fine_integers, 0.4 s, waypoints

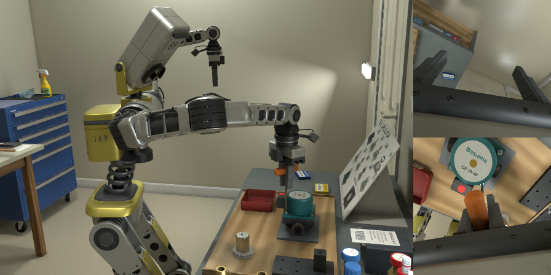R 502 -216 175, 0 0 -100, 44 -90 0, 17. L 311 448 404, 0 0 -100, 0 100 0, 110. Base. Camera 288 -1325 615, -1 97 -25, 100 0 -4
50165,-21600,17485,-30577,-7160,43,1722,31138,44789,40373,29,-31415,12,11000,0,0,0

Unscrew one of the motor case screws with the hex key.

50119,-21445,17559,-30868,6013,-26,4,31127,44790,40388,26,-31417,11,11000,-13,-5,0
